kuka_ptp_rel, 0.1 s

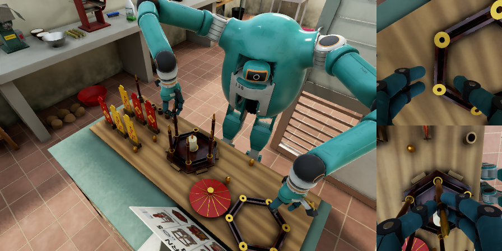R joints 116 69 -107 107 -67 72 62, 436 -218 208, -7 1 -100, -98 16 7, 4, tips 0 -11 146, 12 10 147, -12 11 147. L joints 84 59 -82 78 -87 75 -3, 541 283 84, -1 0 -100, 77 -63 -1, 36, tips 0 27 145, 12 -26 147, -12 -26 147. Torso joints 476. Base. Camera 960 189 776, -60 -39 -70, -52 85 -2

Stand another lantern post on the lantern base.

R: PTP_REL {A1 -0.60, A2 -0.24, A3 -0.29, A4 0.45, A5 -1.00, A6 -0.97, A7 0.67}
R: GRIP(0.0)
L: GRIP(35.8)
